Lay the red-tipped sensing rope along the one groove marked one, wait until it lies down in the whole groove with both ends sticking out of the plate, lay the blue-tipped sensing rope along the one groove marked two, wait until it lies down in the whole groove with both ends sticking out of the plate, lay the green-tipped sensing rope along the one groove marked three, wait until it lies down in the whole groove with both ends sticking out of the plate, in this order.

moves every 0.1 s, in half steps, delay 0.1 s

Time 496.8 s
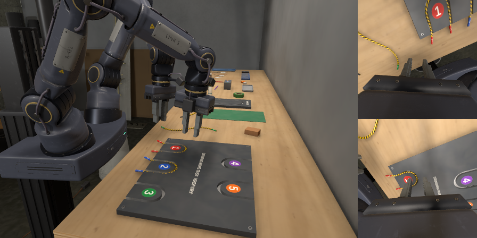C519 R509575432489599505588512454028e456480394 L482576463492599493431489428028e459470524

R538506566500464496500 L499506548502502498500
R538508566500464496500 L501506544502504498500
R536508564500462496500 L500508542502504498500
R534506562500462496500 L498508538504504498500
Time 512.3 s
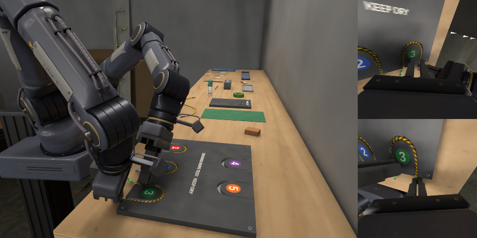C519 R465588369486591538485536408004e427476373 L479581373472585455481450416013e473505470

L507504451490478509500
L504506468492486504500
L499514488496494502500
L498514498
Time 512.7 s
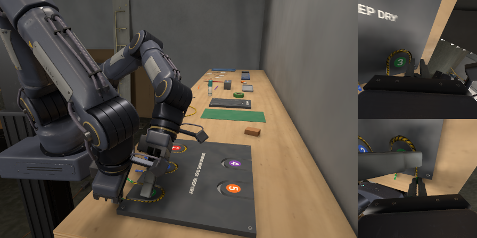C519 R465588369486591538485536408004e427476373 L482583362475580446498443418013e472511465

L498510502
L498506502
L498504504
hold
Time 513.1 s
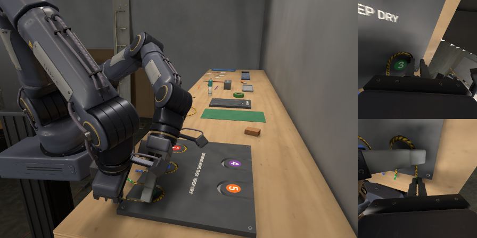C519 R465588369486591538485536408004e427476373 L482585362474580445498443418013e473513465

hold
hold
R498498502500500500510
R498498502500500500509
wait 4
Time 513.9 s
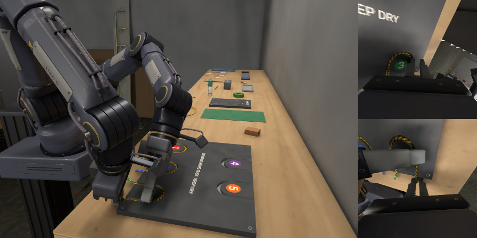C519 R465588369486591539485536408014e427476373 L482585362474580445498443418013e473513465

R492496502
R480494505
R476484501 L498494502
R480466495 L498482502
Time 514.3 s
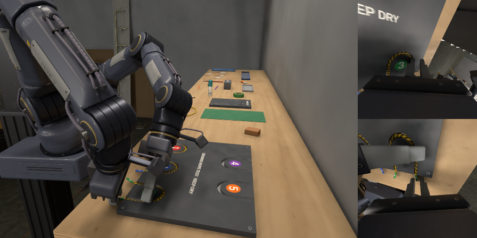C519 R464588369486591538485536408013e426476373 L482585362474580445498443418012e473513465

R487454487498500498500 L499466514504502496500e499482510
R495450480492504496500 L500456534510504491500e495462518
R501448476488506493540 L501448552513506487540e485444525
R502444472483506491540 L500444564517508485540
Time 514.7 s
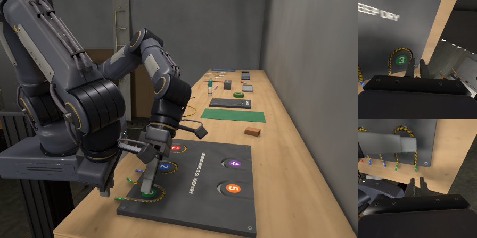C519 R460581367487592537485535408013e420472378 L482581364475581447496445417013e473508467

R502446470481508491540 L500446572521508483540
R504448466481508491540 L502446576521508483540
R502456466481508491528 L502454574521508483534
R502466468481508491500 L502466570521506483500
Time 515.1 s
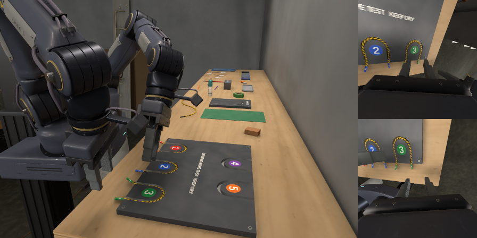C519 R461568359496597525481523405046e412467385 L482568380484591462485459410040e467494474

R502476472483508491500 L500476562519506485500
R501486480488508495500 L501484548513504487500
R499492488492504496500 L500492530508502492500
L499498514
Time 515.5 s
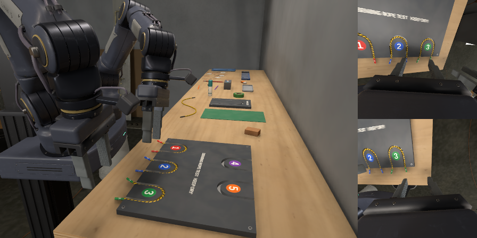C519 R462563353502599513477513404053e408465389 L483563393493596474478473406060e462485479

L498498506502500500500
hold
hold
hold
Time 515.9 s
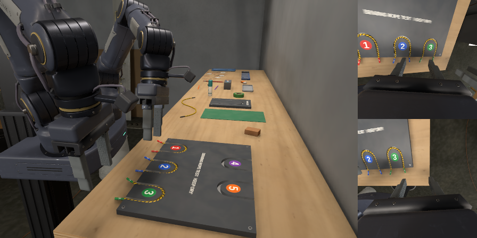C519 R462562352503599512476512404060e408465389 L483562394494597476477475406060e461484480

hold
hold
hold
hold
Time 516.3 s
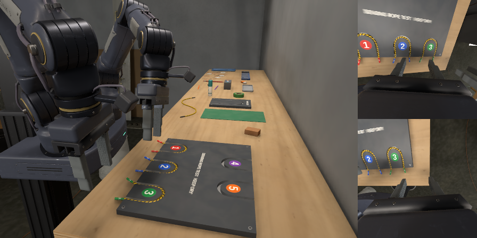C519 R462562352503599512476512404060e408465389 L483562394494597476477475406060e461484480

hold
hold
hold
hold
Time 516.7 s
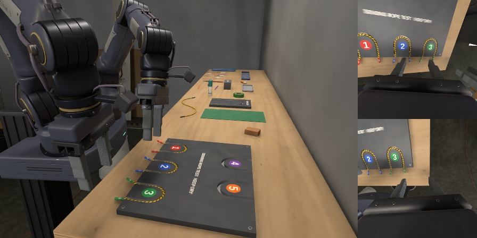C519 R462562352503599512476512404060e408465389 L483562394494597476477475406060e461484480

hold
hold
hold
hold
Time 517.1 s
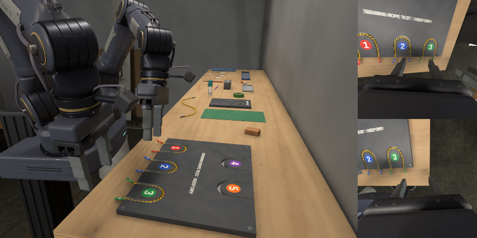C519 R462562352503599512476512404060e408465389 L483562394494597476477475406060e461484480

hold
hold
hold
hold
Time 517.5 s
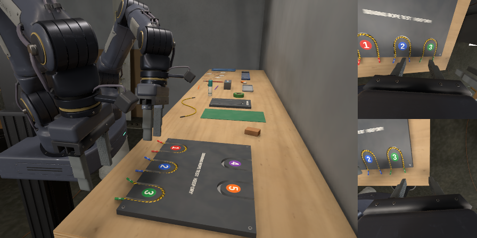C519 R462562352503599512476512404060e408465389 L483562394494597476477475406060e461484480

done
